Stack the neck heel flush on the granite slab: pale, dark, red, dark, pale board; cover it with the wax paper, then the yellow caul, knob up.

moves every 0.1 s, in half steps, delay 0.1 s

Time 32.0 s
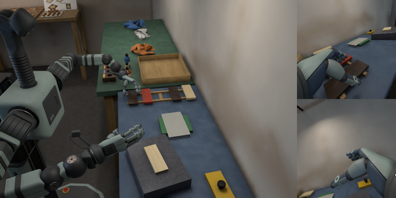C535 R477643409543514589585459466080t513490603i518589604m503590605r489590602e370655349 L468708566504575433405523520073t513503605i518418606m503418605r490418602e375669602

L496526501
L498524501
L498520501
L497510499
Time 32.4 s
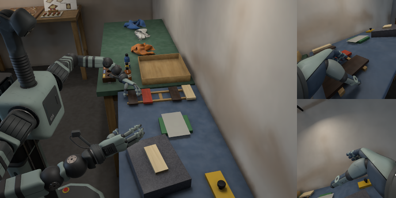C535 R477643409543514589585459466080t513490603i518589604m503590605r489590602e370655349 L468714566504575433405523520073t513503605i518418606m503418605r490418602e375668602

L497502499
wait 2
Lt500494500r500506500
Lt501487501r499508501
Lt502486501r499508501
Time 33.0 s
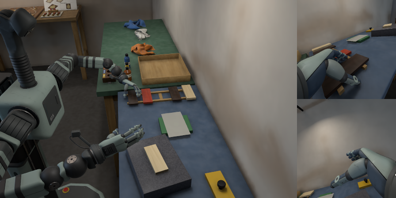C535 R477643409543514589585459466080t513490603i518589604m503590605r489590602e370655349 L468715566504575433405523520071t513502605i518418606m503418605r490419602e376669602

Lt502488500r500507500
Lt501492499r500507500
Lt501494499r500507500
Lt500494499r500507499
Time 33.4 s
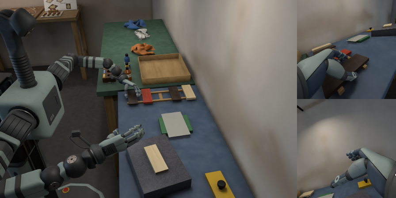C535 R477643409543514589585459466080t513490603i518589604m503590605r489590602e370655349 L468715566504575433405523520057t515488605i518418606m503418605r489428603e376669602

Lr501507499
hold
Lr501506500
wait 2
L497480499
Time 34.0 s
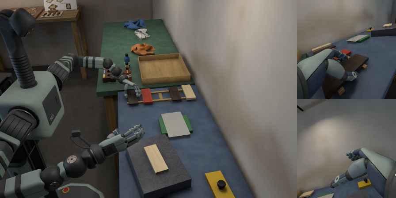C535 R477643409543514589585459466080t513490603i518589604m503590605r489590602e370655349 L468715566504575433405523520057t517487605i518418606m503418605r488430602e376669602

L497458499
L499432496
L500414489
L505412464
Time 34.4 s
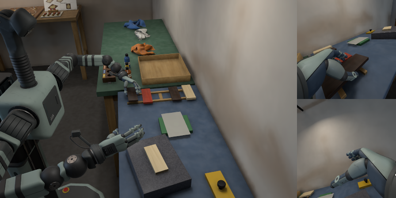C535 R477643409543514589585459466080t513490603i518589604m503590605r489590602e370655349 L468707566504574433405523520057t517487605i518418606m503418605r488430603e375668602

L510426438500498500500
L517454416502496499500
L520480402502496499500
L519494394499496498500
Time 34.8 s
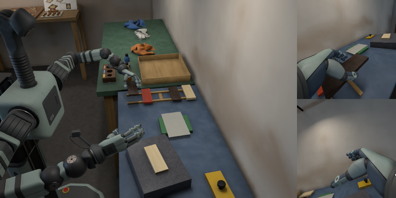C535 R477643409543514589585459466080t513490603i518589604m503590605r489590602e370655349 L471692554505575434404523519057t517487605i518418606m503418605r488430603e377666603

L519498394499494498500
L520500396
L520500396500496500500
L520500398499494498500
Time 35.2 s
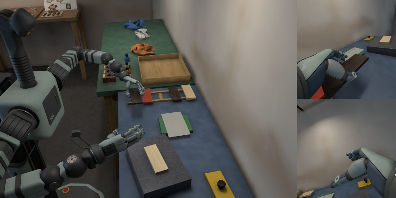C535 R477643409543514589585459466080t513490603i518589604m503590605r489590602e370655349 L476691531507575434404523516057t517487605i518418606m503418605r488430603e388656603

L520500396499494498500
L520500398499496498500
L520500396499496498500
L520500396499494498500
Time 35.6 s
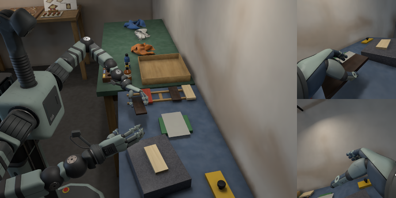C535 R477643409543514589585459466080t513490603i518589604m503590605r489590602e370655349 L481691509510575434404524513057t517487605i518418606m503418605r488430603e409640595

L520500396
L520500396501496497500
L519498398501494497500e576480404
L518500397
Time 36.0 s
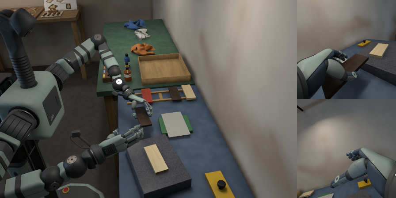C535 R477643409543514589585459466080t513490603i518589604m503590605r489590602e370655349 L486692486512575435403524509057t517487605i518418606m503418605r488430603e429631577

L520502398500496500500
L520504398500496500500
L520506398501494497500
L519508400501494497500
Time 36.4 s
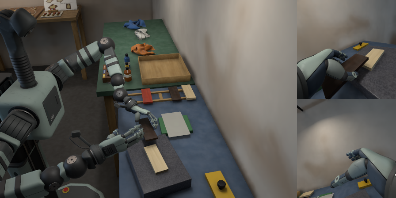C535 R477643409543514589585459466080t513490603i518589604m503590605r489590602e370655349 L491693463514575435403524506057t517487605i518418606m503418605r488430603e442628555

L519508400499496498500e527522397
L519510405499496498500e519530405
L516510414499496498500
L513506433500496500500
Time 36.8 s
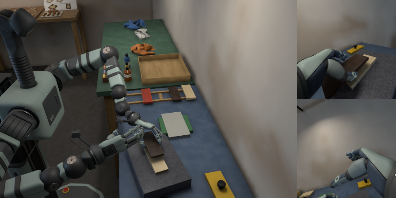C535 R477643408543514589585459466080t513490603i518589604m503590605r489590602e370655349 L496695441517575436403525503057t517487605i518418606m503418605r488430603e448632533

L507502457
L502500482
L499500498499500498500
hold
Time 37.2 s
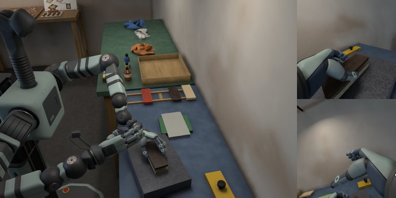C535 R477643408543514589585459466080t513490603i518589604m503590605r489590602e370655349 L498696430518575436403525501057t517487605i518418606m503418605r488430603e448635522

hold
hold
hold
hold
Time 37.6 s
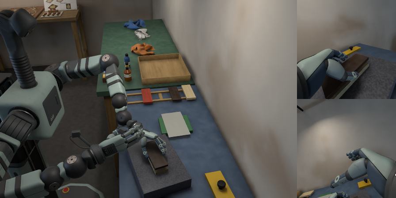C535 R477643409543514589585459466080t513490603i518589604m503590605r489590602e370655349 L498696430519575436403526501057t517487605i518418606m503418605r488430603e448635522

L498496505
hold
hold
hold
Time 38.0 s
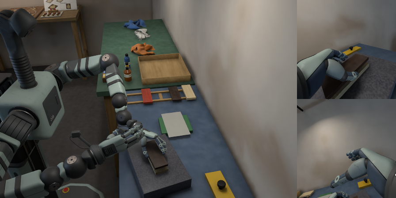C535 R477643409543514589585459466080t513490603i518589604m503590605r489590602e370655349 L498696430519575436403526501057t517487605i518418606m503418605r488430603e448635522

L501506502502502499500
L501514502
L501514502502502499500
L500510500
L498508501
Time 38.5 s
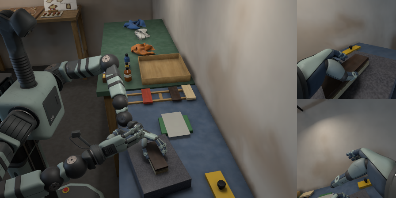C535 R477643408543514589585459466080t513490603i518589604m503590605r489590602e370655349 L499699430518575437403526503057t517487605i518418606m503418605r488430603e449636521

L497508503
hold
hold
hold
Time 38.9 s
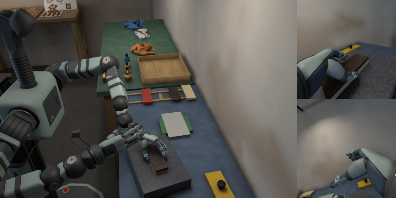C535 R477643409543514589585459466080t513490603i518589604m503590605r489590602e370655349 L499700430518576437403526503057t517487605i518418606m503418605r488430603e449637521

Lt499497500r500503500
Lt501500500r500501500
Lt500501500i500499500m500499500r500499500
L498496501
L498482505t499501500i500498500m500498500r500499500
L497466514t500501500i500498500m500498500r500498500
L496464545500502500500t500506500i500496499m500495500r500495500
L495474577t498510500r501491500
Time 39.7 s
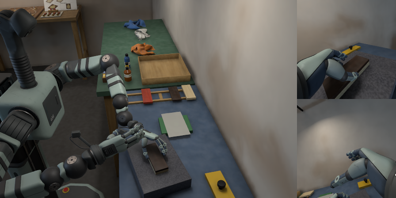C535 R477643408543514589585459466080t513490603i518589604m503590605r489590602e370655349 L499697431518576437403526503061t517489605i518415605m503416605r488428603e448635522

L493486599498504501500t497512500m500498500r501491500
L492496606499504503500t497509499i500500501m500501500r501494499e488490601
L493500608501504502500i500501501m500502500e483500601
L492502606500504500500t498502500i500503501m500503500
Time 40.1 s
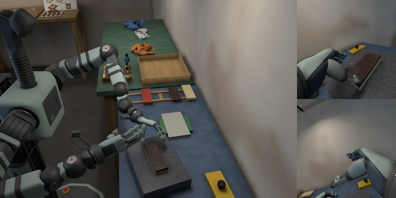C535 R477643409543514589585459466080t513490603i518589604m503590605r489590602e370655349 L498694450516575436403525505076t514501605i518412605m503413605r489418603e446630541

L492500606498504501500t499501500m500503500
L491502609499506503500i500503500m500503500
L493500608i500503500
L493502608498504501500m500502500
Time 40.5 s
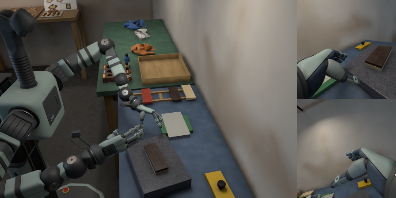C535 R477643408543514589585459466080t513490603i518589604m503590605r489590602e370655349 L496694473514575436403525508075t513503605i518416606m503416605r489417602e439630562

L492500606498504501500m500501500
L493502608498504501500
L492502606500506500500e439526569
L492504606501506502500e437530563
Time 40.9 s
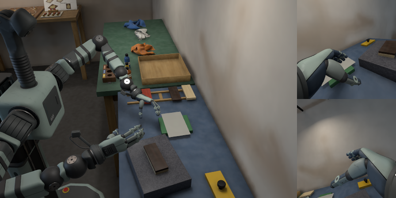C535 R477643409543514589585459466080t513490603i518589604m503590605r489590602e370655349 L495694496512575435404525511073t513503605i518418605m503418605r489417602e427633581

L493508608
L494510605498504501500
L494514605498504501500
L494516605499504503500
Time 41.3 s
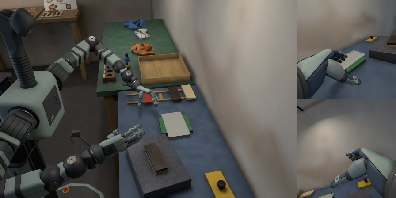C535 R477643409543514589585459466080t513490603i518589604m503590605r489590602e370655349 L493696519509575434404524514073t513503605i518418605m503418605r489417602e412640593

L493518604501504502500
L492520602500504500500
L492520602500504500500
L492520602500504500500
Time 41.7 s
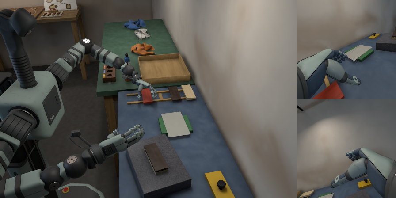C535 R477643409543514589585459466080t513490603i518589604m503590605r489590602e370655349 L492700541506574434404523517073t513503605i518418605m503418605r489417602e402646599

L493520597499504503500
L494518590
L494514569500502500500
L496508545500502500500
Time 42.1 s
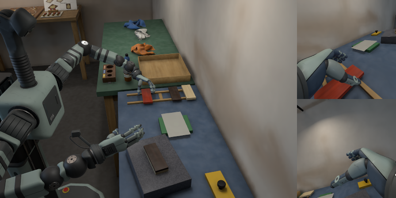C535 R477643409543514589585459466080t513490603i518589604m503590605r489590602e370655349 L490705563504574433404523519073t513503605i518418605m503418605r489417602e399649600

L497502520
L498498505
hold
hold
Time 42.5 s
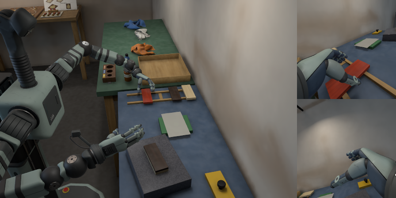C535 R477643409543514589585459466080t513490603i518589604m503590605r489590602e370655349 L490706569503574433405522520073t513503605i518418605m503418605r489417602e399649600

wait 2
L499498496
hold
L497498497
hold
